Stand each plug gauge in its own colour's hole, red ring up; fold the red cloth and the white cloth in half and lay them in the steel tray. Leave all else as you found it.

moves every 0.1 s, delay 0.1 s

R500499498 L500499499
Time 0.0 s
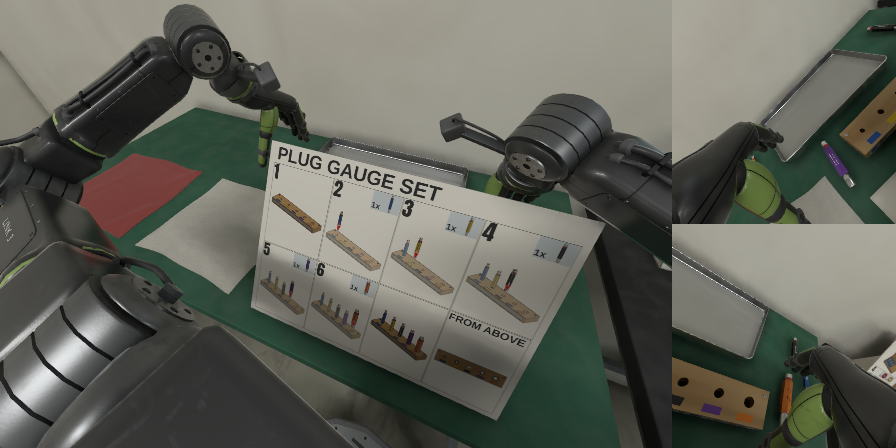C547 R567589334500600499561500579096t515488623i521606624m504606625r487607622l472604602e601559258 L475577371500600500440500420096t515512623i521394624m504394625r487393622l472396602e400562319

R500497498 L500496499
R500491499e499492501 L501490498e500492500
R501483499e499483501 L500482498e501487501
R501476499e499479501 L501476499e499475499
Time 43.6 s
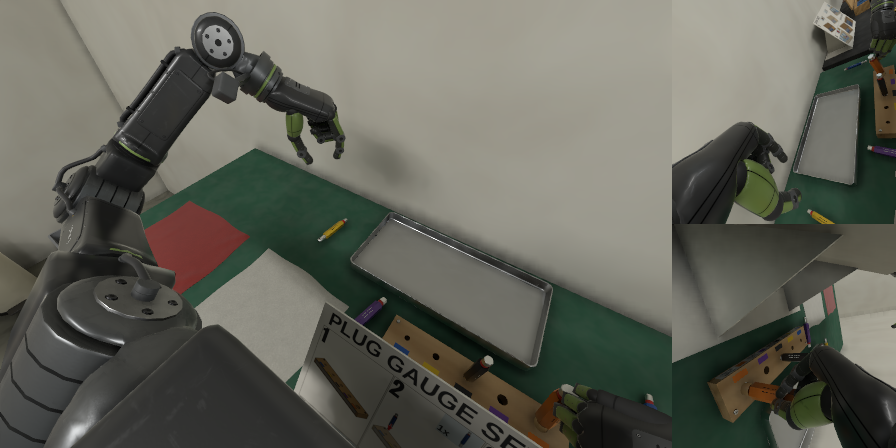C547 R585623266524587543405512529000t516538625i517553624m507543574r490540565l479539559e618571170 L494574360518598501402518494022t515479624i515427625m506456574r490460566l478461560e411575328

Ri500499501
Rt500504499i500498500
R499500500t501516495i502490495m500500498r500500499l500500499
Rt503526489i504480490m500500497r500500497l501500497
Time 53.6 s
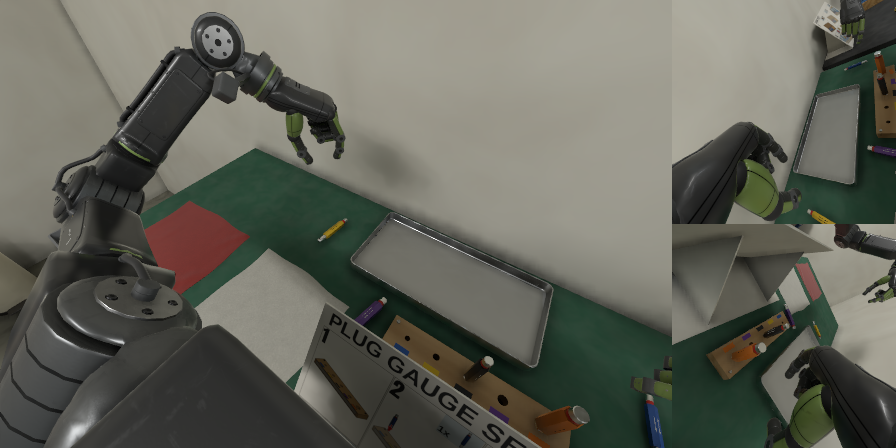C547 R609604269514596523408504539035t516514611i515583617m507543574r491540566l479539560e622569177 L494574360518598501402518494022t515479624i515427625m506456574r490460566l478461560e411575327

R548510508489507506500t500510498i501490494e505504529
R540517506491506505500t500504500i501492499
R532524505493505504500
R524531504495504503500t500499500
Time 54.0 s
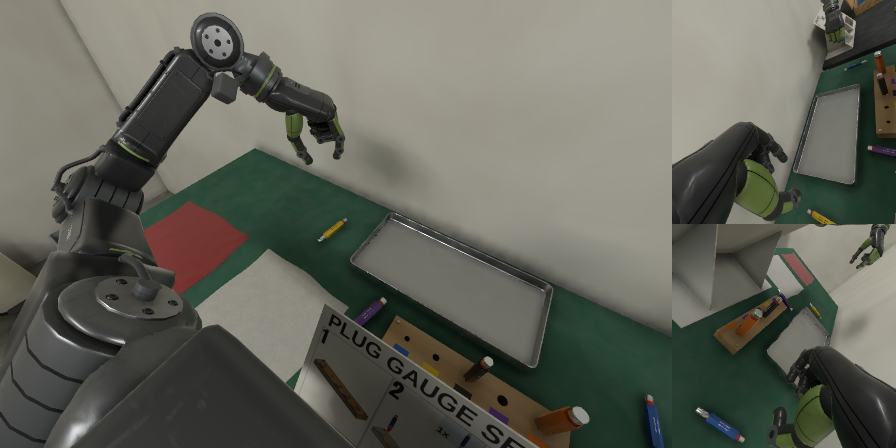C547 R629610272504600508412500548019t517523607i517571608m507543574r491540566l479539560e624572190 L494574360518598501402518494022t515479624i515427625m506456574r490460566l478461560e411574327

R518537502496503501500
R513541501497502501500t500499499i500499499
R511542501498501501500t500502499i500496499l500500499
R509538501498501500500t500501500i500499500l500501500
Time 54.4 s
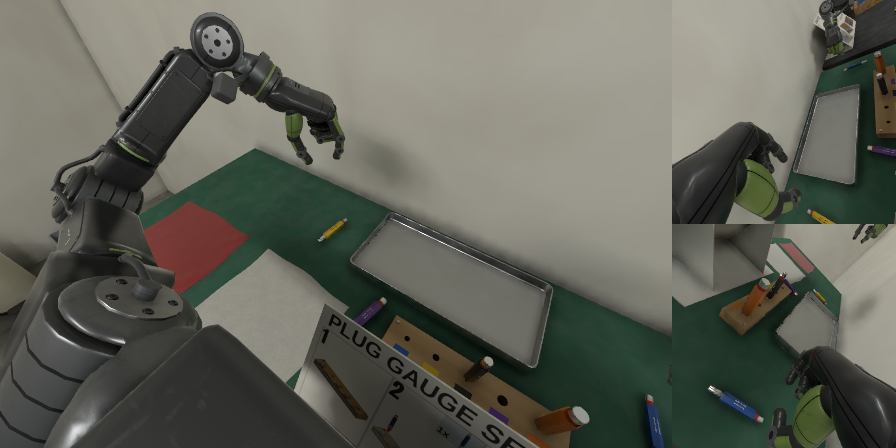C547 R636627273500600502414499551019t517523606i517569607m507543574r491540566l479539560e623577197 L494574360518598501402518494022t515479624i515427625m506456574r490460566l478461560e411574327

R507529501499501500500t500504499i500497499m500500499r500500499l500501499
R504518500499501500500t501501500i500502500m500500501r499500500l500500501
R501508499
Rt500499501r500500501
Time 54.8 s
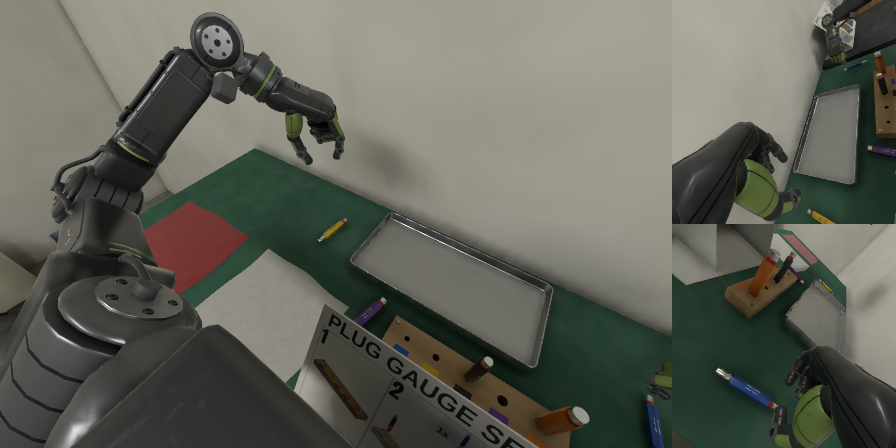C547 R639638273500600500415500552015t517525606i517568607m507543574r490540565l479539559e622582202 L494574360518598501402518494022t515479624i515427625m506456574r490460566l478461560e411574327

hold
hold
Re502494501
Re504488500
R500498499e504486500
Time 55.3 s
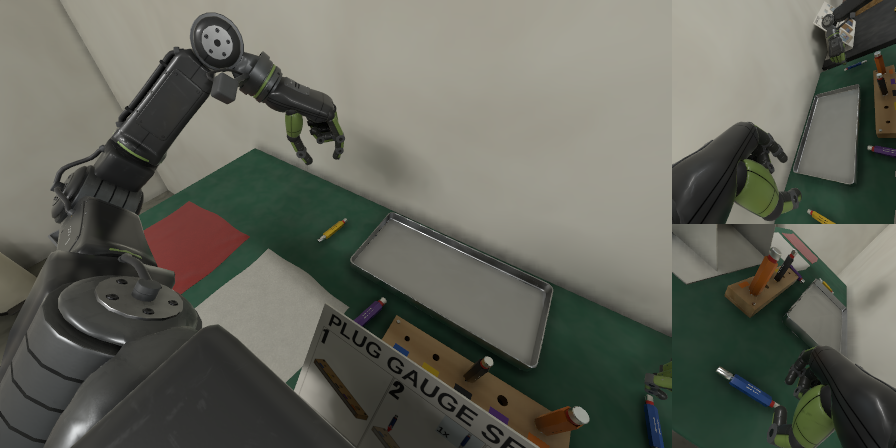C547 R639639273500600500415500552016t517525607i517569607m507543575r490540566l479539560e622582202 L494574360518598501402518494022t515479624i515427625m506456574r490460566l478461560e411574327

Re504486502
Re503485501
Re503486502
R499499499e503486503
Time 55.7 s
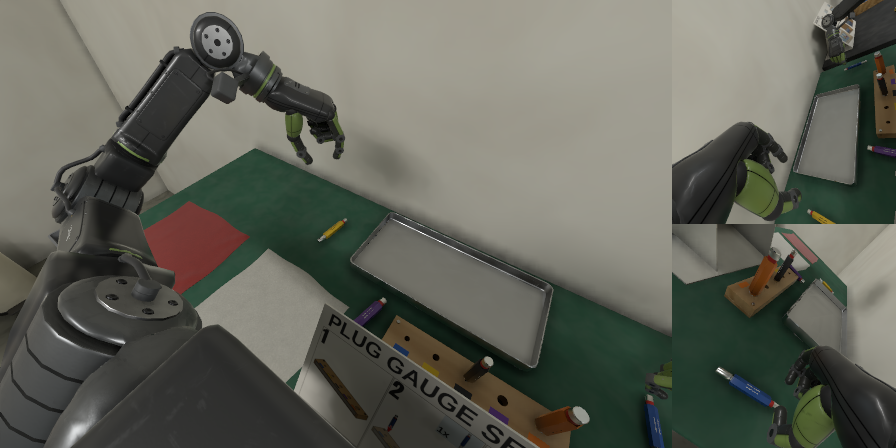C547 R639638273500600500415500552016t517525607i517569607m507543575r490540566l479539560e624575202 L494574360518598501402518494022t515479624i515427625m506456574r490460566l478461560e411574327

Re503487505
Re502488504
Re502488505
hold
